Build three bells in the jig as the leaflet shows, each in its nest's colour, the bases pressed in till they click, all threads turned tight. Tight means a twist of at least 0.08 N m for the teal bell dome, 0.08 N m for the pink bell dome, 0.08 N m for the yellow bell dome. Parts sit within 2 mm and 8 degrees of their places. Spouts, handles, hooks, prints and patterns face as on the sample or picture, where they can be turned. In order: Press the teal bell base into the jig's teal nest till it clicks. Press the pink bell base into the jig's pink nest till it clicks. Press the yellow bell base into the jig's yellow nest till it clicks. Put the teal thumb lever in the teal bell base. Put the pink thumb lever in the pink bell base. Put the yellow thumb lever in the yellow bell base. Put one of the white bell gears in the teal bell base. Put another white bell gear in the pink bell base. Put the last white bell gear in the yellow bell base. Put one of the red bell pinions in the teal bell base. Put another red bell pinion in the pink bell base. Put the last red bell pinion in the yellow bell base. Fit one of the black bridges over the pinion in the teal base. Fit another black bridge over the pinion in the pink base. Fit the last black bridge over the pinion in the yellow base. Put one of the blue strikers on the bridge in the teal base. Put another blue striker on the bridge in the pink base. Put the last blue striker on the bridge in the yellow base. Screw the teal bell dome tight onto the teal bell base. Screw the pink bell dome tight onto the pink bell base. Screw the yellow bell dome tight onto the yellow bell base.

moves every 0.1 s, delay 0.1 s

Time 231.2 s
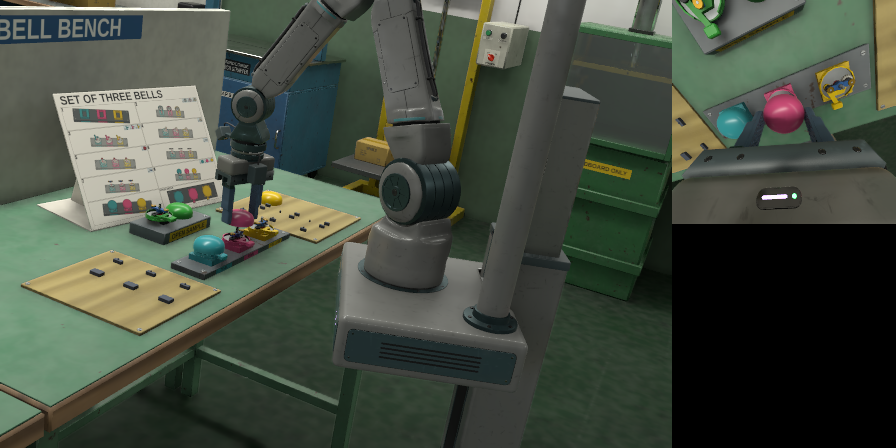C519 R472634623500600500567500574057e523506607

hold
hold
hold
R500505500
R500510500
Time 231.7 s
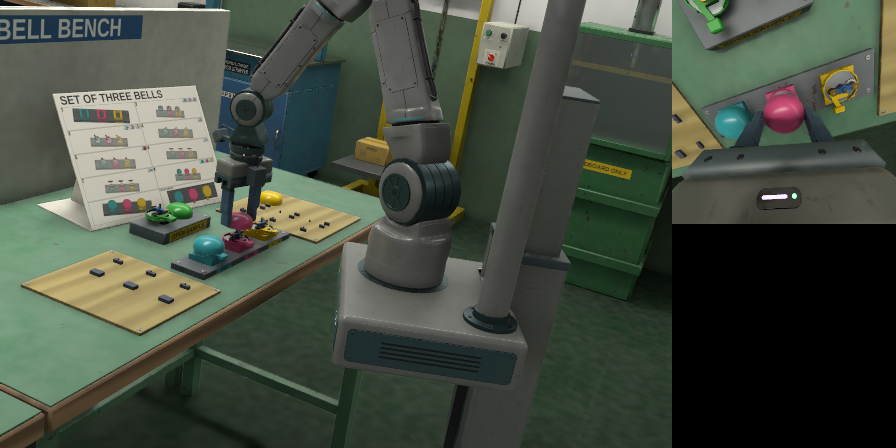C519 R472635623500600500565500576057e522506608

R500512500
R500509500
R500507499
R500505500
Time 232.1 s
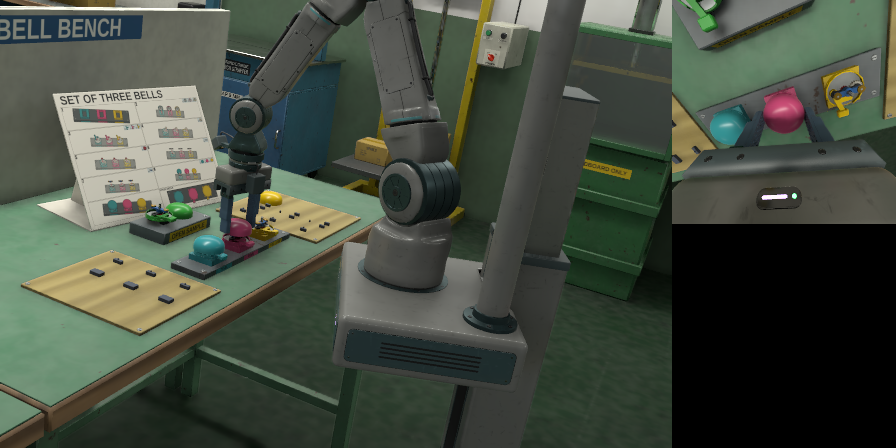C519 R471639623500600500565500576057e519508610

R500504500
R500503500
R500502500
R500501500
